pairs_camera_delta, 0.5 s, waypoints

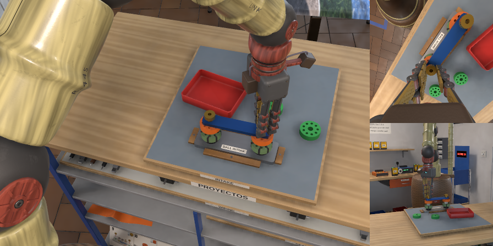R 174 0 927, 9 62 78, -29 -73 62, 23. Camera 868, -9 -62 -78

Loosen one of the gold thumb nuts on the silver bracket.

position x=+0 y=+0 z=-1 rotation rx=+0.7 ry=+3.4 rz=+3.8 grip=+10
